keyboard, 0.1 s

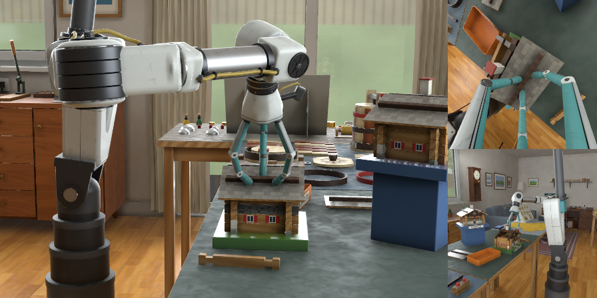R 80 284 1406, 4 91 42, -8 42 -90, 32, tips 0 -8 200, 26 15 200, -26 15 200. Base. Camera 425, 0 16 99, 100 -1 0

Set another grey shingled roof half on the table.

> x13 thumb 0 2 -1 index -2 -3 -1 middle 3 -2 -1
